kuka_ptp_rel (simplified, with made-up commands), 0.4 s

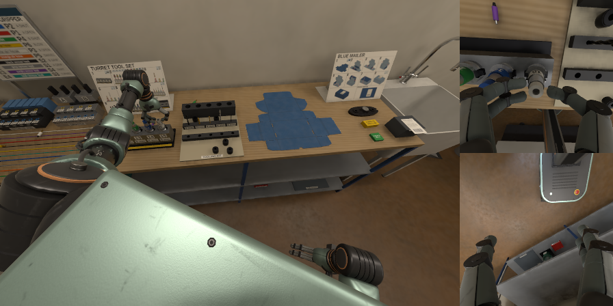R joints -36 10 135 8 -98 -83, 226 -257 47, 1 0 -100, 1 100 0, 126, tips 0 -75 146, 12 74 147, -12 74 147. L joints 33 47 56 38 -98 96, 495 614 149, -1 -1 -100, 50 -86 0, 28, tips 0 24 129, 12 -22 131, -12 -22 130. Torso joints 869. Base. Head 24 57. Camera 116 30 737, 50 23 -84, 41 -91 0

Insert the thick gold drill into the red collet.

R: PTP_REL {A1 -0.04, A2 0.07, A3 0.00, A4 0.06, A5 0.05, A6 0.05}
L: PTP_REL {A1 0.79, A2 1.51, A3 2.93, A4 1.15, A5 -3.50, A6 1.18}
L: GRIP(28.6)
